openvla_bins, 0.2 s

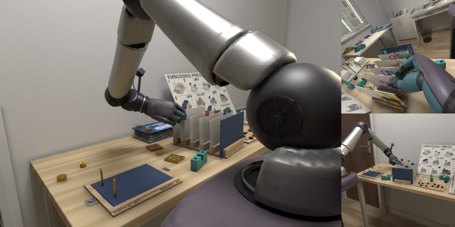R 37 6 787, 59 34 73, 75 10 -65, 0, tips 15 42 123, 23 54 125, 6 54 125, -10 40 64, -21 39 58. Base. Camera 298, -3 -98 -21

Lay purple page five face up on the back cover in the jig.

127 97 119 137 131 130 0 128 129 127 128 128 128 128 127 128 128 128 126 129 128 127 128 128 128
